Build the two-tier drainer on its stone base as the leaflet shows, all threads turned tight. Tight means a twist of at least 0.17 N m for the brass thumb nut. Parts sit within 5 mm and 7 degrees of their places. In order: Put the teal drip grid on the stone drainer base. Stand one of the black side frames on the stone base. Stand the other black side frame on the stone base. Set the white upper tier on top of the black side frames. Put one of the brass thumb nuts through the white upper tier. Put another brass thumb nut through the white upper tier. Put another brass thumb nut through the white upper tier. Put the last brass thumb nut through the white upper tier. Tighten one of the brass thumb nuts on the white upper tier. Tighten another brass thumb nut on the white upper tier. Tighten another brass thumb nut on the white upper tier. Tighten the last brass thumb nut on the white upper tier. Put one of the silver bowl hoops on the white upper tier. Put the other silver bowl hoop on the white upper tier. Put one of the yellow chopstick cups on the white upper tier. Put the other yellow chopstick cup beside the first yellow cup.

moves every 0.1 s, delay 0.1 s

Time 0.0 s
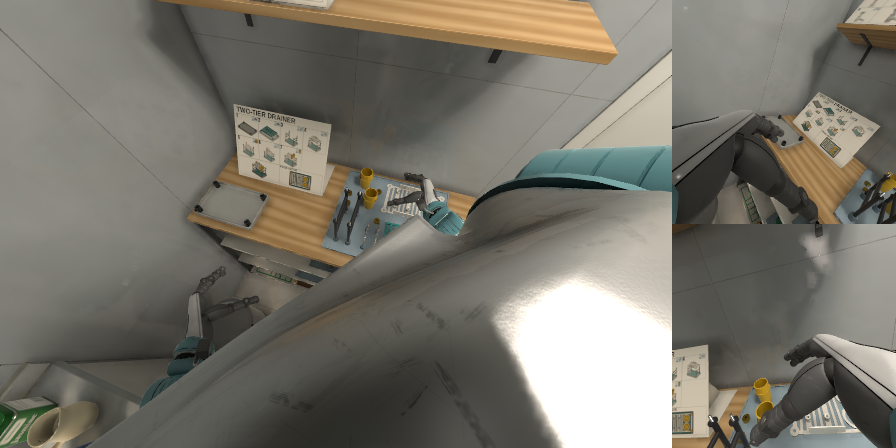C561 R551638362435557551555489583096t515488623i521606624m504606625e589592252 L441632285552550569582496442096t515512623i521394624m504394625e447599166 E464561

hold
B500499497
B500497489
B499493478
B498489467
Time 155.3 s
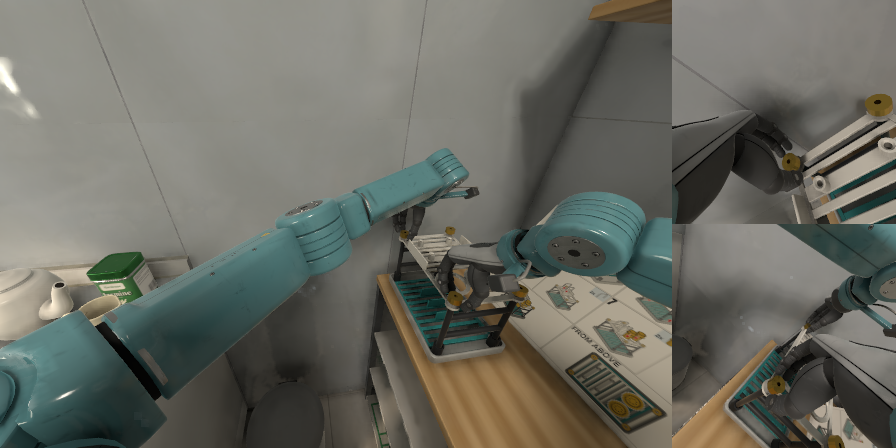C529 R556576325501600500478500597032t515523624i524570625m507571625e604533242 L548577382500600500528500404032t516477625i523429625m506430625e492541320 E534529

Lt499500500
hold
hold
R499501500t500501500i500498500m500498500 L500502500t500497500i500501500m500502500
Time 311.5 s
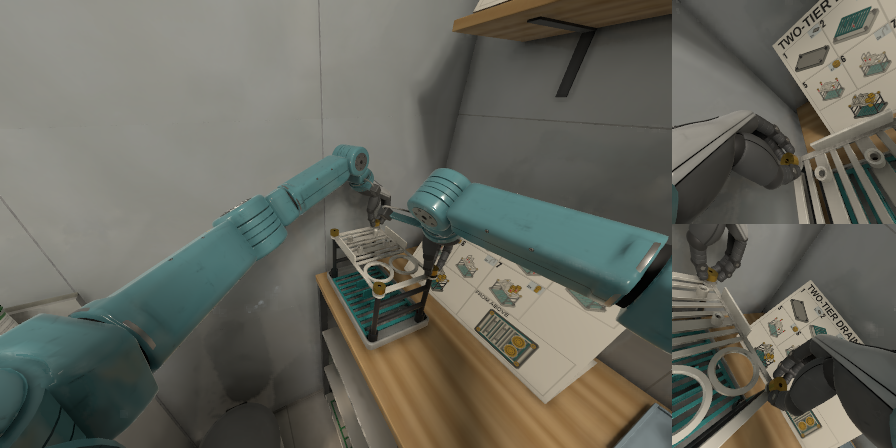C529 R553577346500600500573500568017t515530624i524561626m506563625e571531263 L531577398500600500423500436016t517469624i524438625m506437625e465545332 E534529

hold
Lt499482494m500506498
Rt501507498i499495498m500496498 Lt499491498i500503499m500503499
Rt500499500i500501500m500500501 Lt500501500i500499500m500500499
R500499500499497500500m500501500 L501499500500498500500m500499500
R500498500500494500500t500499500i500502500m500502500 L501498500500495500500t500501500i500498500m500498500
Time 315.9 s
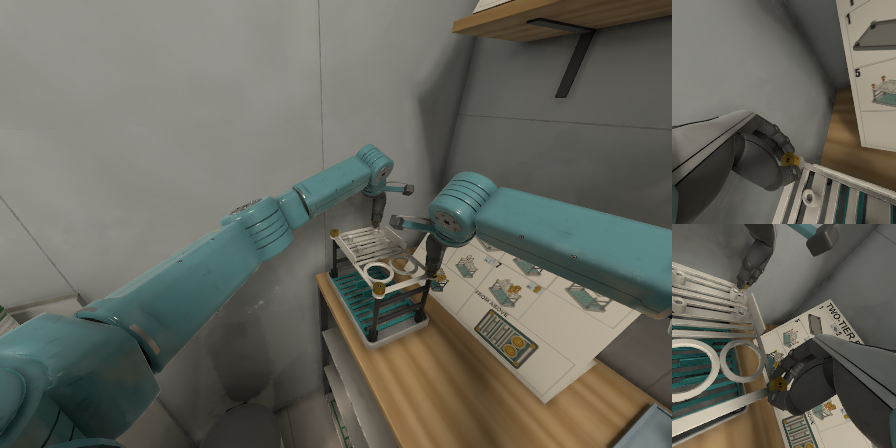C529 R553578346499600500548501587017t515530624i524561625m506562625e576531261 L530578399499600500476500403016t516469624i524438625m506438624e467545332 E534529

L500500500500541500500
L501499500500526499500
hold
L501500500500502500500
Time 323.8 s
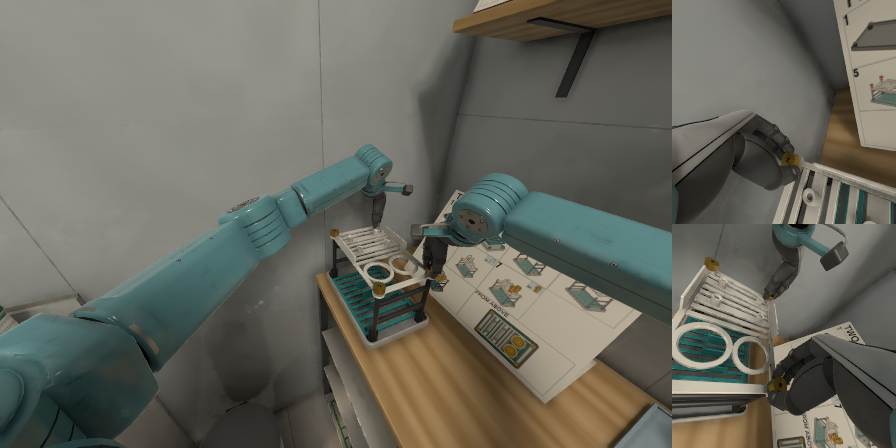C529 R553578346499600500527500596017t515530624i524562625m506563626e583534258 L530578399500600500467500406017t516469624i524437625m507437626e466545332 E534529

R500500500500541500500i499495498 L501500500500541500500i499506498m499508497
R500500499500525500500t501513496i499494498 L501500500501525499500t500484496i499507498m499509497
R500500499t502515495m500491496 Lt501482494m499509496
Rt501513496 Lt501481494i499507498
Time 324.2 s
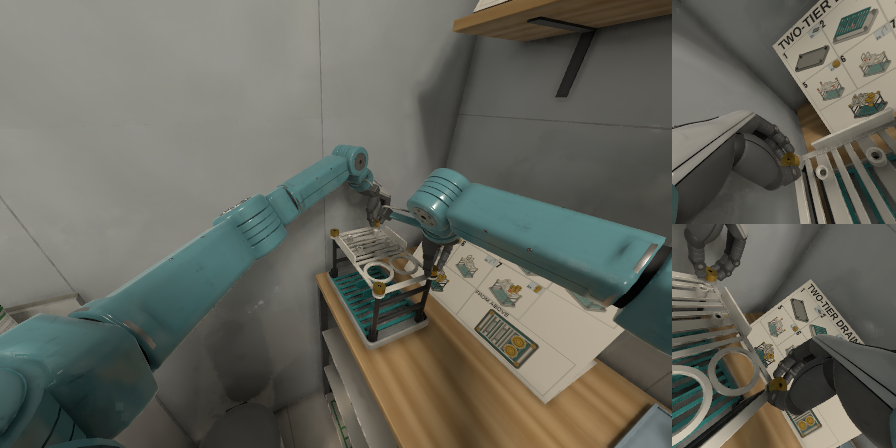C529 R553578345499600500573500568017t515530624i524562625m506563626e570531263 L530577399500600500423500436017t516470624i523438625m506438626e465545332 E534529

Rt501515496i499493498
Rt501511497i499495498m499493497 Lt500486496i500505499m500506498
Rt500503499i500499499m500498499 Lt500496499i500501499m500502499
R500499500500499500500t500499500i500501500m500501500 L500499500500499501500t500501500i500499500m500499500
R500498500500498500500t500499500i500501500m500501500 L500498500500498501500t500501500i499498500m500499500
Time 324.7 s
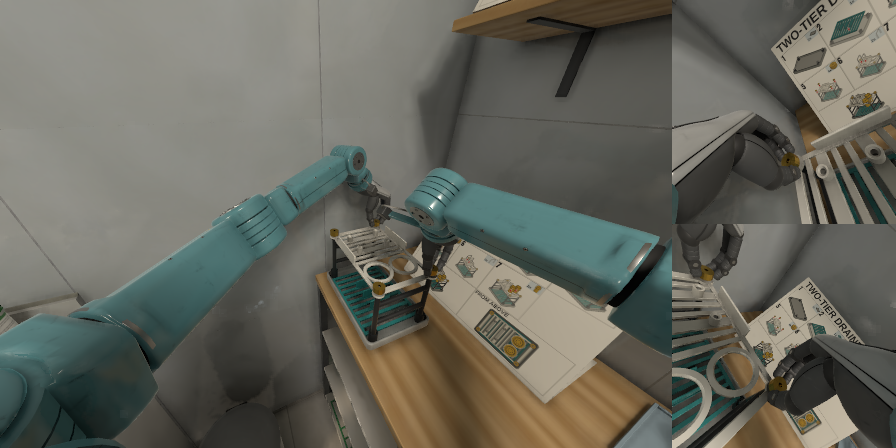C529 R553578345499600500573500568019t515529624i524562625m507563625e570531263 L530577399501600500423501437018t515470625i524438625m505437626e465545332 E534529

R500498500500494500500t500498500i500502500m500502500 L500498500500495501500t500502500i500498500m500498500
R500498500500487500500t500498500i500503500m500502500 L500498500500487500500t500502500i500497500m500498500
R500499500500478500500t500495500i500506500m500506500 L500499499500478500500t500506500i500494500m500493500
R501500500500468501500 L500501499500467500500t500505500e498499501
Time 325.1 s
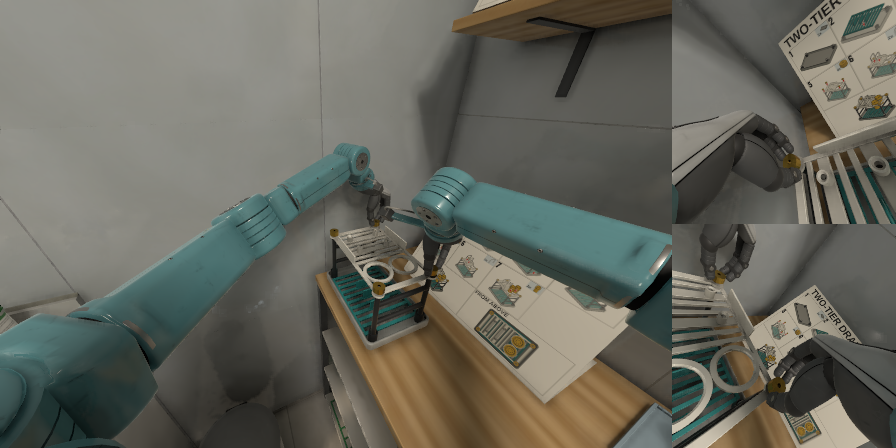C529 R553577346500600500563500577024t515527624i524565625m507566626e572531262 L530576399500600500432500427023t515473625i523435625m506435626e464545332 E534529

R501501500500460501500t500497500 L500501500500460500500t500503500m501496500
R500500500501457500500 L501500500500457500500
R500500500501457500500 L501499500500457500500
R500500500500459500500i499501500e512510494 L500500500500459500500
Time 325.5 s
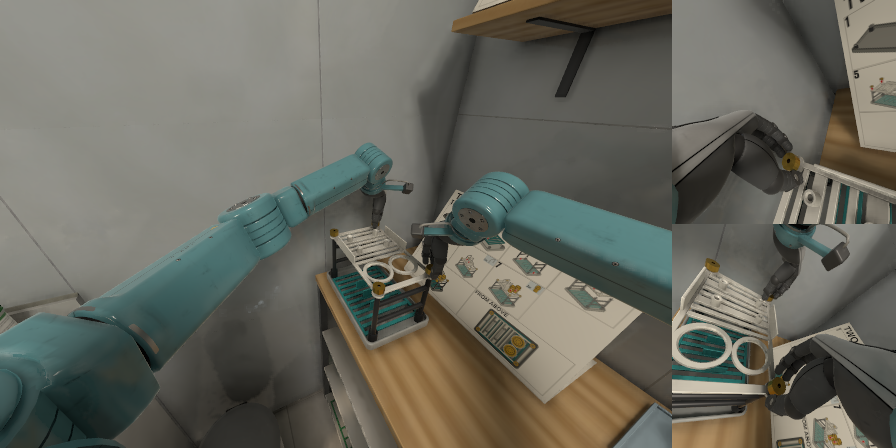C529 R553577346500600500511500599032t515523624i524569625m507570626e584534258 L530577399500600500482500402032t515477625i523430625m506430626e467544331 E534529

R501500500500462500500 L500500500500462500500
R500500500501474500500 L500500500501474500500
L500500500501488501500
R500500500500497500500
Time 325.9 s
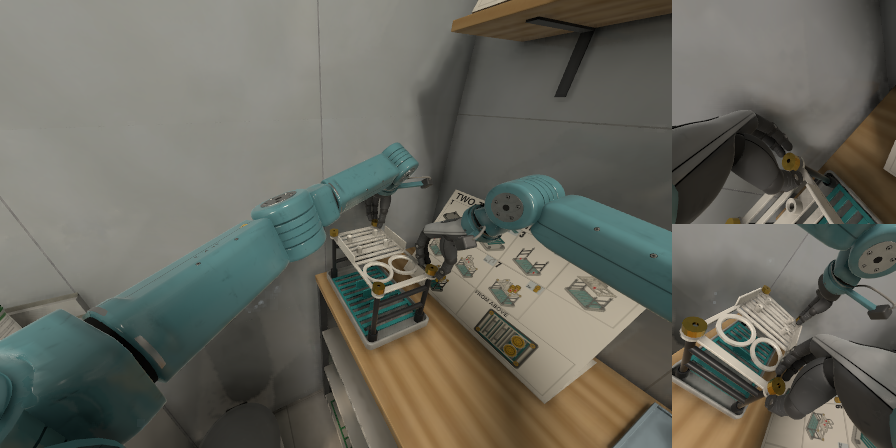C529 R553577346499600501466499594032t515523624i523570625m507570626e587538256 L530577399500600500528500404032t515477625i523430625m506430626e482540326 E534529

L500500500
hold
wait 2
R500501500t500504500i500498500m500495499 L500501500t500494500i501503501m500505500
R500502500500501500500t500505500i500497500m500494499 L500502500500501500500t500493500i501504501m500506500
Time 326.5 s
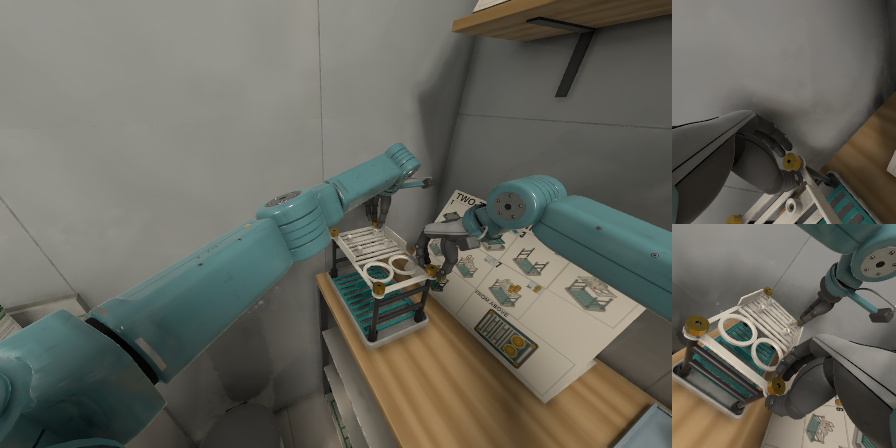C529 R553577346499600500465499594032t515523624i523570625m507570626e587539256 L530577399499600501529501404032t515477625i523430625m506430626e484539325 E534529

R500502500 L500502500t500493500i500505500m500506500
R500501500t500504500i500497500m500495500 Lt500494500i500507500m500506500
Rt500504500i500497500m500496500 Lt500500499i500507500m500506500
R500500500500501500500t500499500i500497500m500496500 L500501500500501500500i500506499m500501499
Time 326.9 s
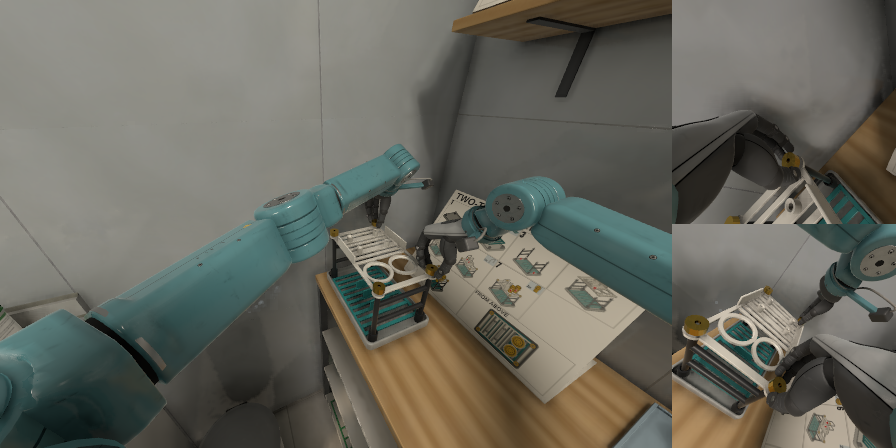C529 R553577346499600500466499594023t515528624i523567625m507564625e588539256 L530577399499600501528501404020t515471625i524435626m507436626e484540325 E534529

Ri500497500m500501500 L500501500t500493498i499503499m500504498
R500500500500502500500i500497501 L500501499499502500500t501485497i499504498m500506497
R500500500500510500500i500497501 L500500499499510500500t502479494i498507497m499509496
R500500500500520500500i500496500 L500500500500520500500t501482495m499508497
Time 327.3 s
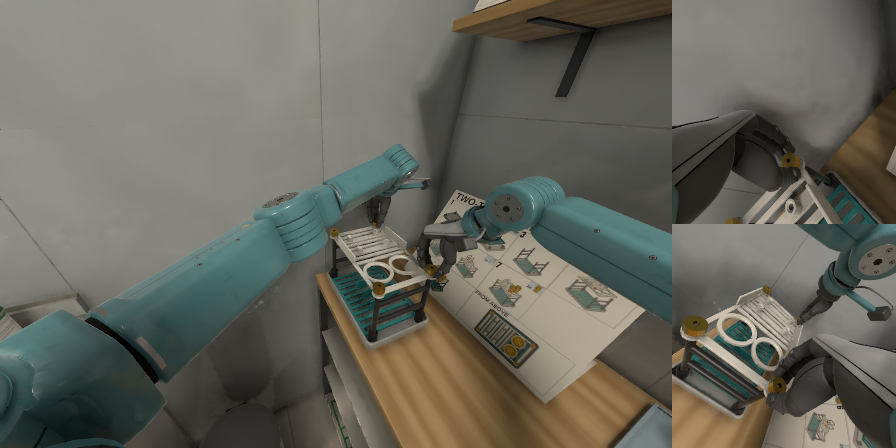C529 R553577345499600500468499595022t515527624i523564625m507564625e588539256 L530577399499600500526500404018t516470624i524437626m507437626e483540325 E534529

R499500500499532500500t500501500i500498500 L500500500500532499500
R500500500499540500500t500507499i500496499m499496499e489484505 L500500500500540499500i499509498m500509497e460508514
R500500500500544500500t501514497i499493498m499493498 L500500500500544500500t501481494i499510497m500510496
R501500500500545500500t502518495i498491497m499491497 L500500500500545500500
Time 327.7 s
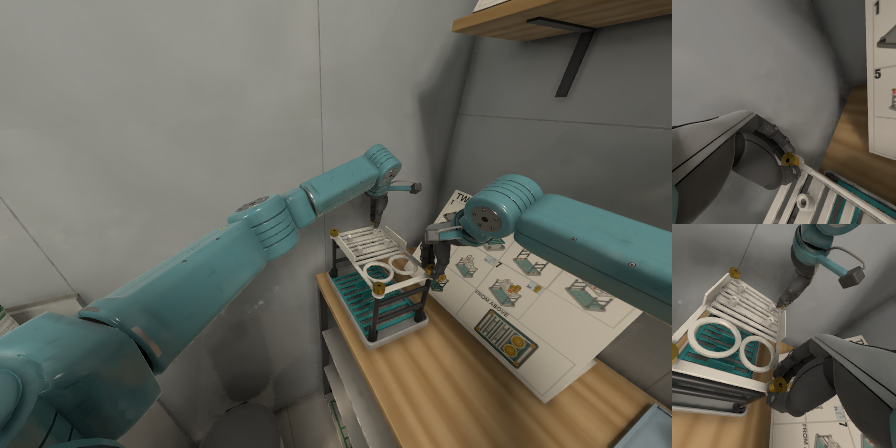C529 R553578345499600500509500600020t515528624i524562626m507564625e586535257 L530577399500600500484500401017t516469624i524437625m506437626e469544331 E534529

R501500500500545500500t501511497i499493498m500494498 L500500500499545500500
R501500500500542500500 L500500500500541500500t500487496i499506498m500507497
R501499499500527500500m500495498e473496509 L501500500501526500500t500485496i499507498m500508497
L501500500500511500500t500483495i499508498m499509497
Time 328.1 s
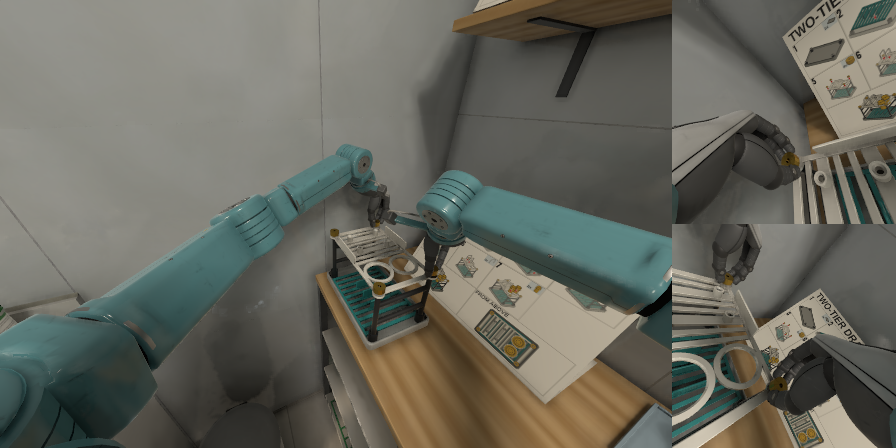C529 R553578346499600500567500574017t515530624i524561626m506563625e573532262 L530577398500600500429500430017t516469624i524438625m507437626e464545332 E534529

Rt501511497 L501500500500502500500t500484495i499507498m499507497
Rt501513496i498493497m500493497 Lt500485495i499505498
Rt501515496i498492497 L500500500t500484495i499505498
Rt501512497i498493498m500494498 Lt500487497m500505498
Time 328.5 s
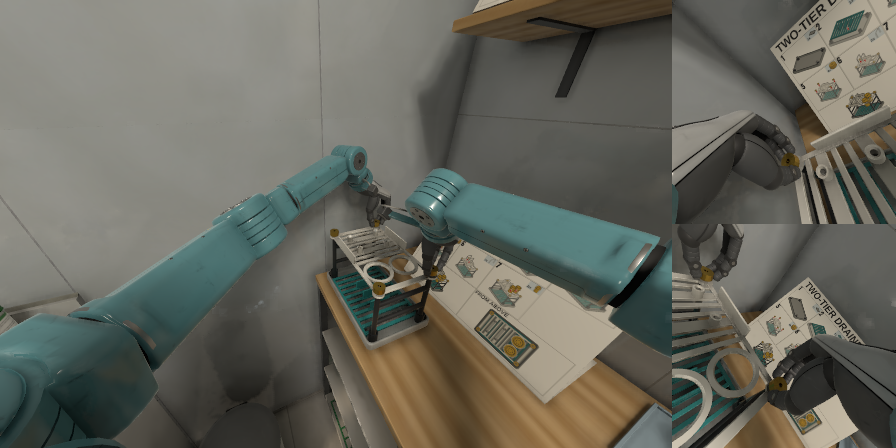C529 R553578346499600500574500568017t516530624i525561626m506563625e570531263 L530578399500600500422500437017t515470625i524438625m506438625e465545332 E534529

Rt500504499i500498499m500498499 Lt500496500i500502500m500502500
Rt500499500i500501500m500501500 Lt500501500i500500501m500499500
R501499500500497500500t500498500i500501500m500501500 L500499500500498500500t500501500i500499500m500499500
R500498500500494500500t500498500i500502500m500502500 L500498500500495500500t500502500i500498500m500498500
R500498500500487500500t499498500i500502500m500503500 L500498500500488500500t500502500i500497500m500498500
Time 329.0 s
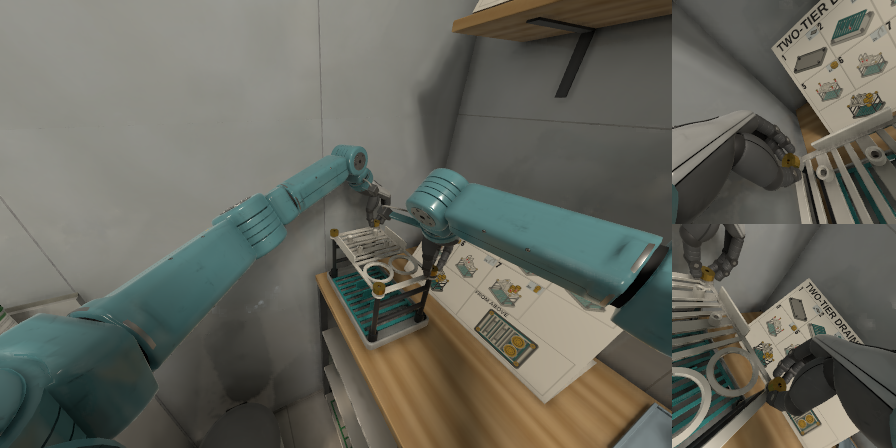C529 R553577346500600500572500569021t516528624i525563626m507564625e570531263 L530577399500600500424500435021t515472625i524437626m506436626e465544332 E534529

R500499500500479500500t499495500i500507500m500506500 L500499500500479500500t500505500i500494500m500495500
R500500500500469500500t499495500i499507500 L500500500500469500500i500494500m500494500
R500500500500461501500e531506488 L500501500500461500500t500503499
R500500500500457501500t500499500 L501500500500457500500e518492496
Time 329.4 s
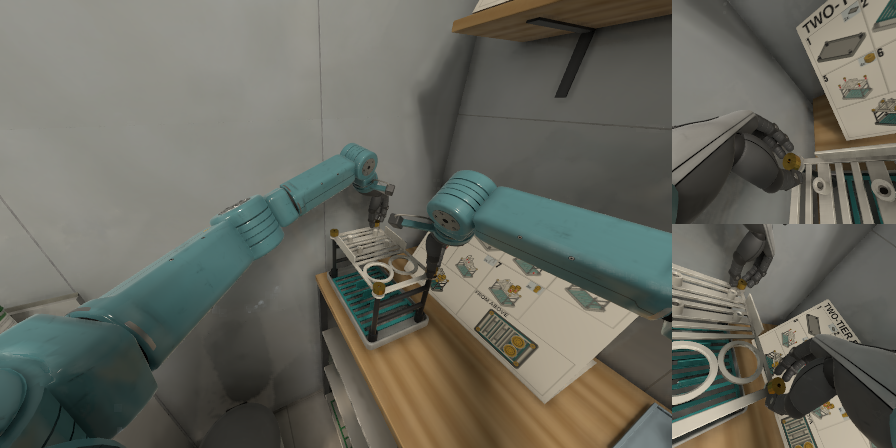C529 R553577346500600500543500590031t515523624i524569626m507570625e578532260 L530577399500600500451500413031t515477625i524431626m506431626e463545332 E534529

R500500500500456500500 L501499500500456500500i499499500
R500500500501459500500 L500499500500459500500
R500500500501462500500 L500500500500462500500
R500500500500472500500 L500500500500472500500
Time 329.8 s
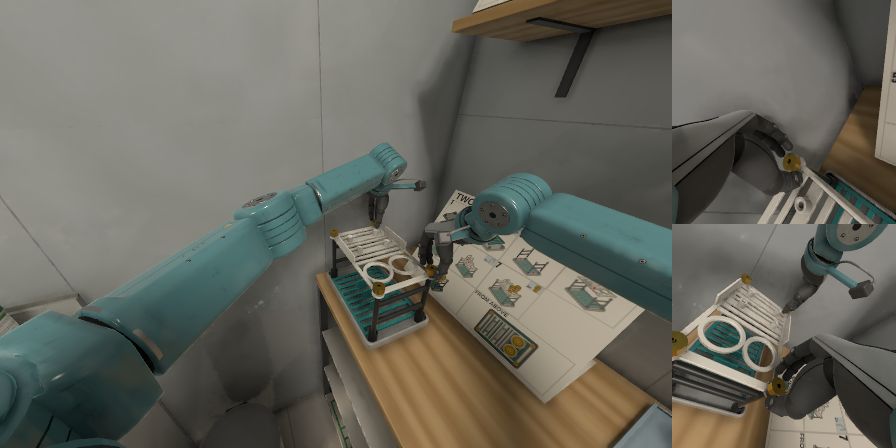C529 R553577346500600500490500600033t515523624i524571626m507570625e587536256 L530577399500600500504500400032t515477624i524430626m506429626e474542329 E534529

R500500500500487500500 L501500499500487500500
hold
R500500500500500500500
L500500500
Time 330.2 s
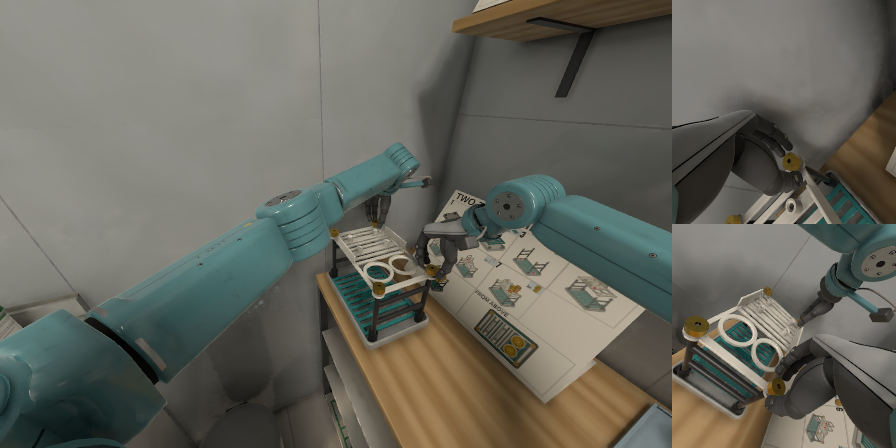C529 R553577346499600500466499594033t515523624i524571626m507570625e587539256 L530577399500600500529500404032t515477624i523430626m506429626e485539325 E534529

hold
Rt500501500i500498500m500499500 Li500502499m500502499
R500501500t500505500i500494500m500495500 L500501500t500496500i500506499m500506499
R500502500 L500502500i500505500
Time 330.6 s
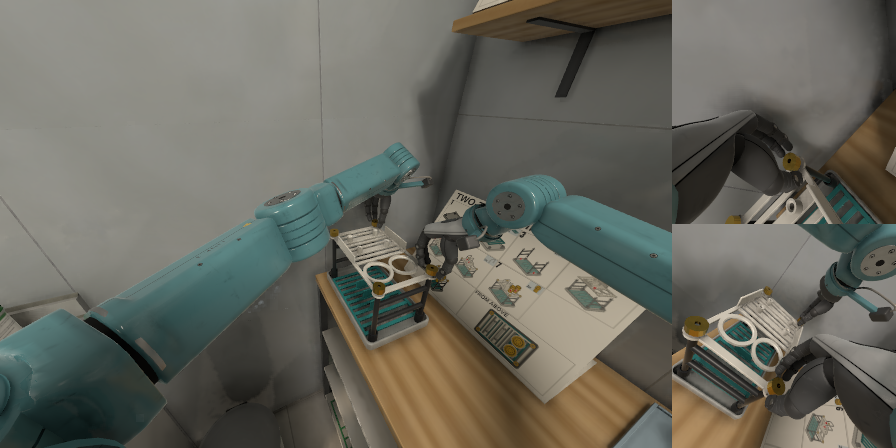C529 R553577345499600500466500594032t515523624i524570626m507570625e587539256 L530577399500600500528500404031t515477624i523431625m506430625e484539325 E534529

R500503500t500505500i500494500m500495500 L500502500t500496500m500505500
Rt500504500i500494500m500495500 Lt500497500i500504500m500504500
R500500500500501500500t500504500i500494500m500495500 L500500500500501500500t500497500i500505500m500504500
Rt500499500i500494500m500495500 Lt500497500i500505500m500505500
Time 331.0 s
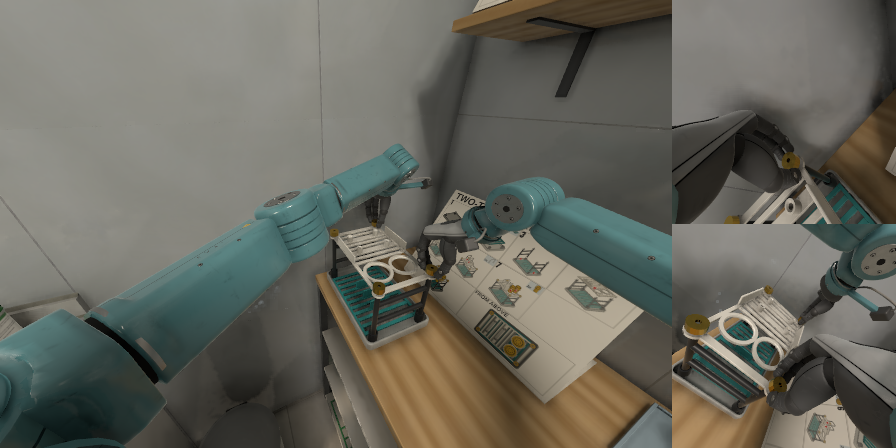C529 R553578345499600500466500594021t515528624i524563626m507564625e587539256 L530577399500600500528500404022t515473624i523435625m506436625e484539325 E534529

Rt500505499i500497499m499498499 L501500500500501500500t500501500i500501500m501500500
R500500500500501500500t501512496i499495497m499495497 Lt500494499i499503499m500502499
R500500500500507500500t502519494i498492496m499493496e501494499 L501500499500507500500t501486496i499506497m500505497
R500500500500516500500t502519494 L500500499500516500500t502482495i499509497m499508497
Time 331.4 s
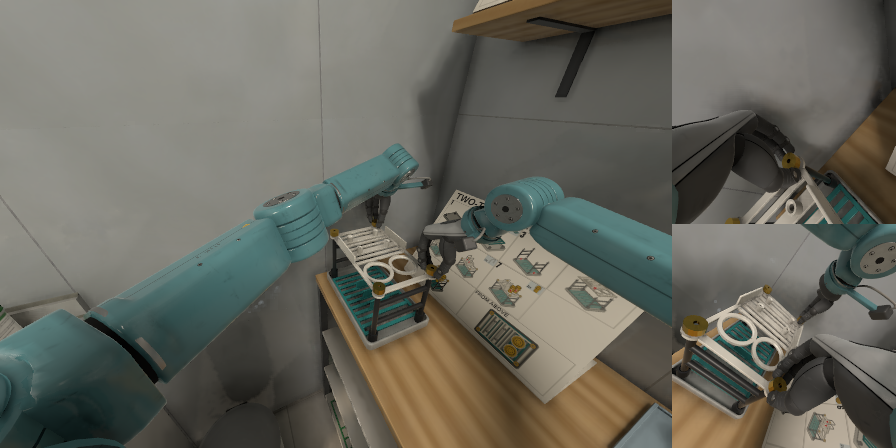C529 R553578346499600500468500595017t515529624i524561625m506562625e587539256 L530577399500600500526500403019t515472624i523437626m506437625e484539325 E534529

R500499500500527500500i498491498m500492497 L500500500500527500500m500508496
R500499500500537500500 L500500500500537500500t501484495i499510497m500509496
R500499500500543500500i498491497 L500500500500543500500e463507511
R500499500500545500500 L500500500500545499500m500508497
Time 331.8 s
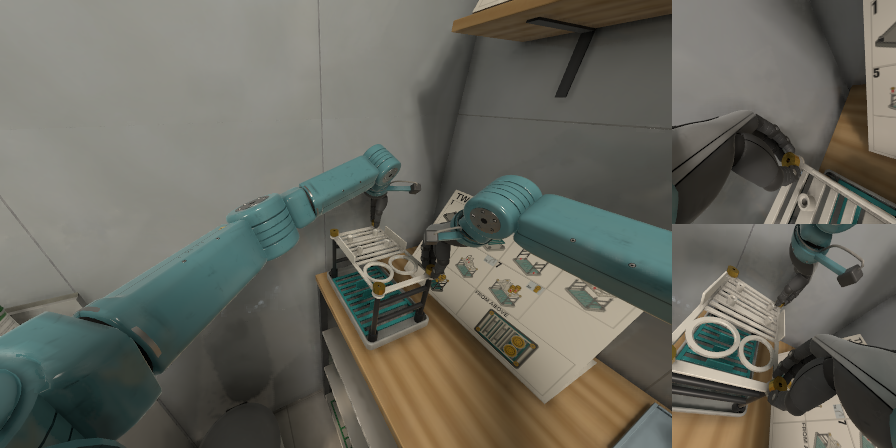C529 R553578345499600500503500600016t515530624i524561626m506562625e587535257 L530578399499600500491500400016t516470624i524438625m506438625e471543330 E534529

R500499500500545500500 L500500500500545500500
R500500500500545500500e461492514 L500500500500544500500
R500499500500533500500 L501500500500533500500
R500499500500516500500 L501500499500516500500
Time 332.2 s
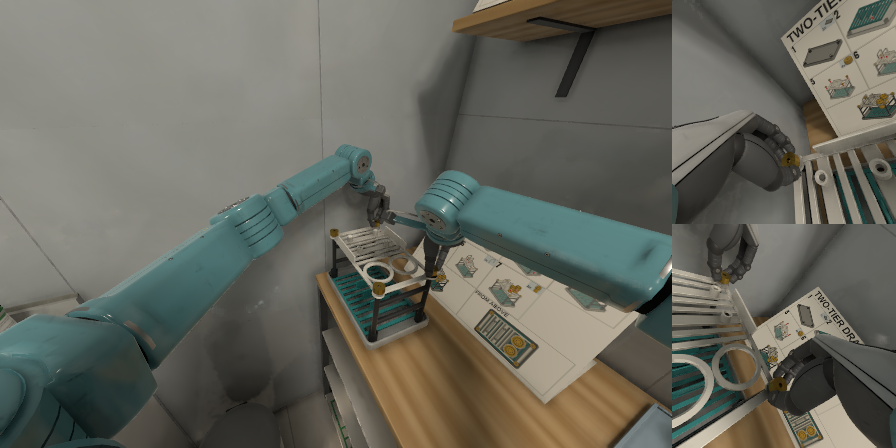C529 R553578346500600500568500573016t515530624i524560625m506562625e574531262 L530578399500600500428500431016t516470624i525438625m507439625e463545332 E534529

hold
hold
Rt503517495 L500500500500500500500
Rt501508498i499496499m500496499 Lt500492498i499504499m500504499
R500499500500499500500t500499500i500501500m500500501 L501499499500499500500t500501500i500499500m500499500
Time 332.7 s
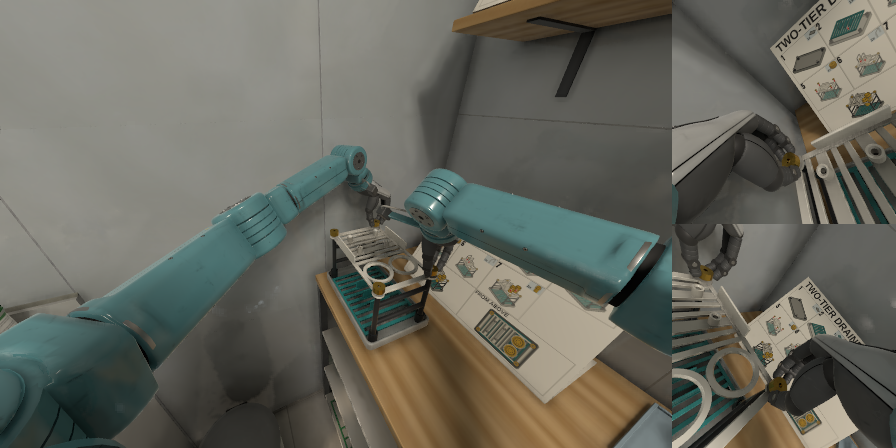C529 R553578346500600500574500568017t514530624i524560625m506562625e570531263 L530578399500600500422500437016t516470624i525439625m507439625e465544332 E534529

R500498500500497500500m500501500 L501499499500497500500
R500497499500495501500t500499500i500502500m500502500 L500498500500495500500t500501500i500498500m500498500
R500498499500488501500t500499500i500502500m500502499 L500498500500488500500t500501500i500498500m500498500
R500499500500479500500t500497500i500503500m500503500 L500498500500479500500t500503500i500496500m500497500
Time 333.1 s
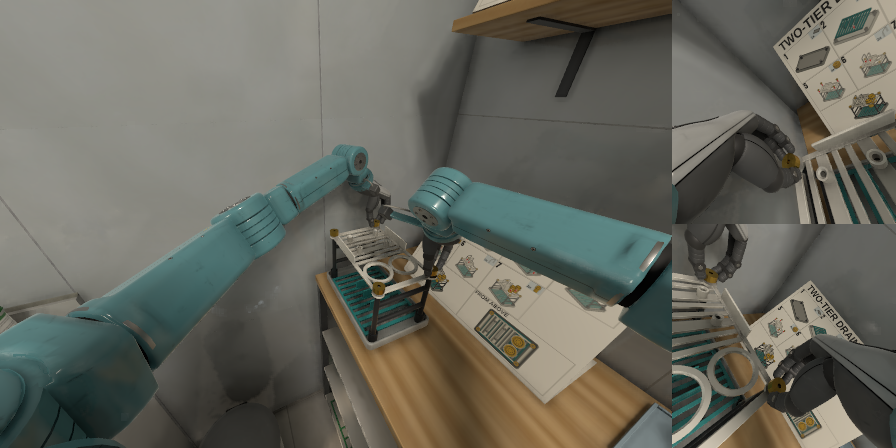C529 R553577346499600500571500571020t514528624i524562626m507564626e571530263 L530577399500600500425500434020t515472624i525437625m507437625e464544332 E534529

R500500500500469500500t500494500i500508500m500506500 L500500500500469501500t500505500i500494500m500494500
R500501500500461500500t501495500i500507500m500505500 L500501500500461501500
R501501500500457500500t501498500e528508487 L501500500500457500500t500502500i499496500
R501500500500457500500i500501500 L500499500500456500500
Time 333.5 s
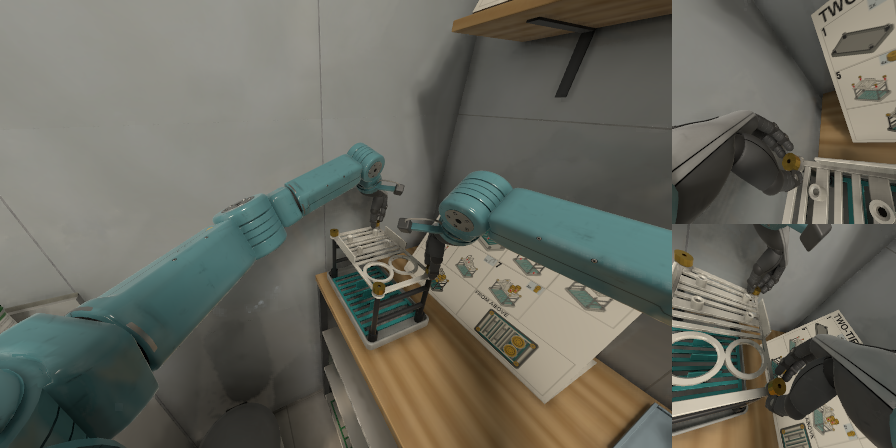C529 R553577346499600500528500596032t515522624i524570626m507570626e581532259 L530577399499600500466500406031t515477624i525431625m507431625e465544332 E534529

R500500500500459500500 L500499500500459500500m500499500
R500500500501462500500 L500501500501462500500
R501500500501472500500 L500501500501472500500
L500500499500487500500
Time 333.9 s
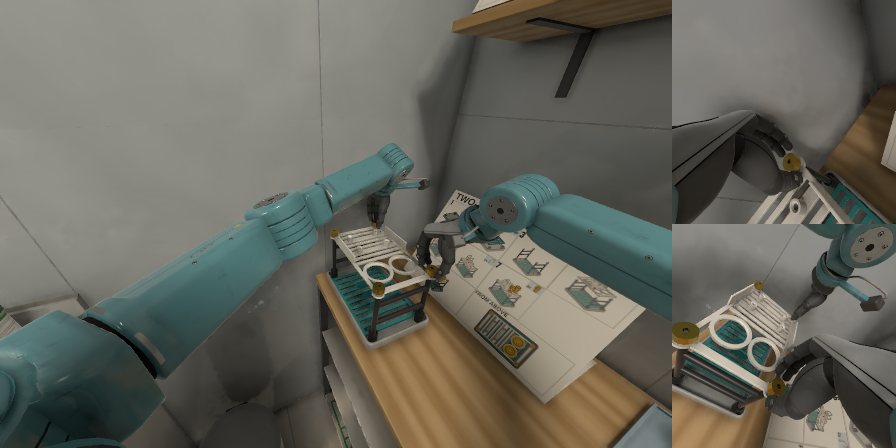C529 R553577346499600500472499596032t515523624i524570626m507570625e587537256 L530577399500600500522500403032t515477624i524430625m507430625e479541327 E534529

R499500500500497500500
hold
hold
hold
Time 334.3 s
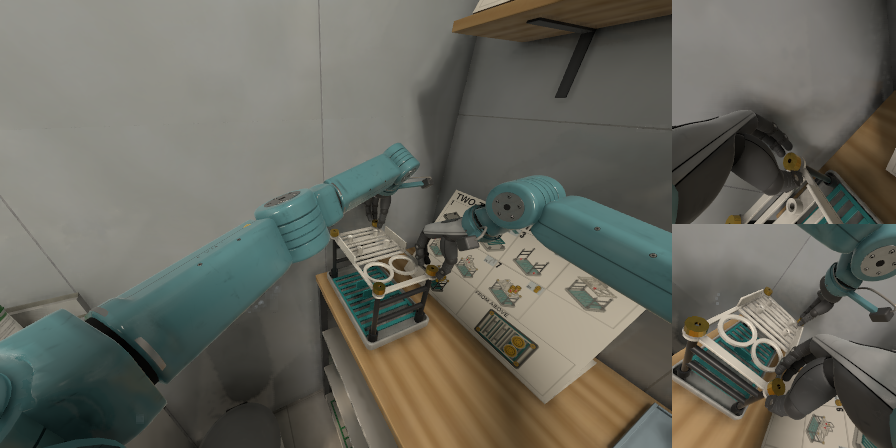C529 R553577346499600500466499594032t515523624i524570626m507570625e587539256 L530577399500600500529500404032t515477624i524430625m507430625e484539325 E534529

R500501500t500503500i500496500m500496500 L500501500t500497500i500503500m500503500
R500502500t500505500i500494500m500495500 L500502500t500495500i500504500m500505500
Rm500495500 L500502500i500504500m500505500
R501501500t500504500i500494500m500495500 Lt500496500i500504500m500505500
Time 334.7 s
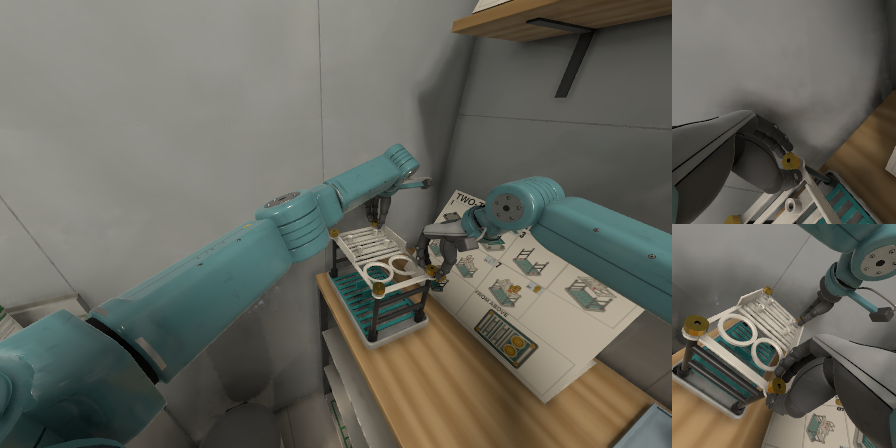C529 R553578346499600500466499594025t515526624i524566626m507566625e587539256 L530577399500600500528500404026t515474624i524433625m507433625e484539325 E534529

R500501500500501500500t500504500i500494500m500495500 L500500500500501500500t500496500i500504500m500505500
Rt500499500i500494500m500495500 Li500504500m500505500
R500500500i500499500m500494500 L500500500500501500500t500496500i500505500m500501500
R500500500500502500500t501507499i499497499m500497499 L500500500500502500500t500497499i500501500m500502499
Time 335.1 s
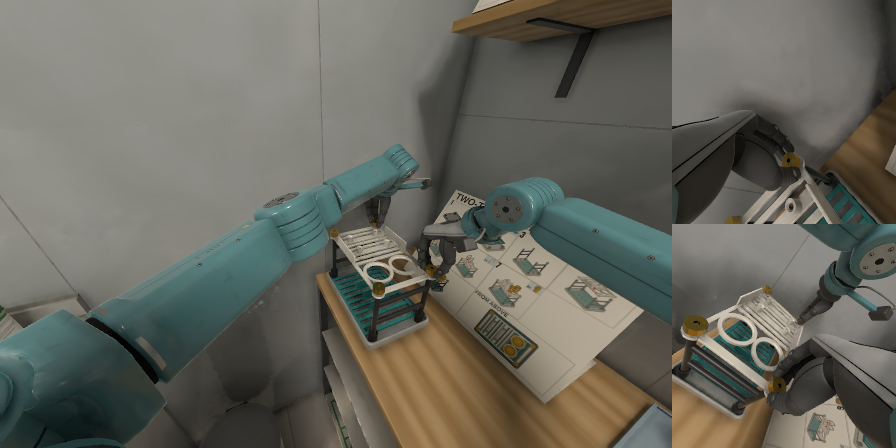C529 R553578346499600500467499594019t515527624i524561626m507562626e588539256 L530578399500600500527500404019t515471624i524436625m507437626e484540325 E534529

R500500499500510500500t501515496i499494497m499495497 L500501500500510500500t501490497i499504498m499505497
R501500499499520500500t502521494i499491497m499493496e501489499 L500501500500520500500t501485495i499506497m499508496e471506513
R500500500499532500500t502515495i499492497m499493496 L500500500500532500500t501489496i499505498m500506497
R500500500500540500500t502515496i498491498m500492497 L500500500500540500500t500488497i499506499m500507498
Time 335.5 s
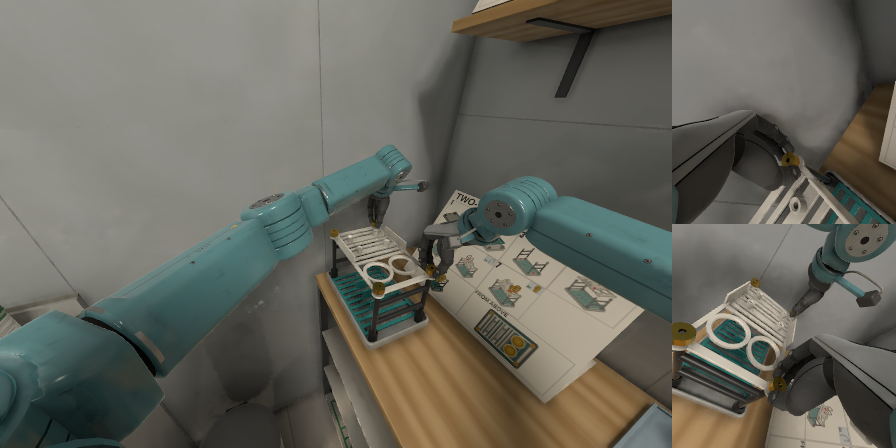C529 R553578345499600500487500599016t515530624i524561625m506561625e588537256 L530578399500600500507500400016t516469624i524437625m506438625e477541328 E534529

R500500500500544500500t502516495i498490497m500491496 L500500500500544500500t500486496i499507499m500508498
R500500500500545500500t502517495 L500499500500545500500i499507498
R500500500500545500500e465491515 L500500500499545500500
R500499500500542500500 L500500500500541499500t500485496m500508497
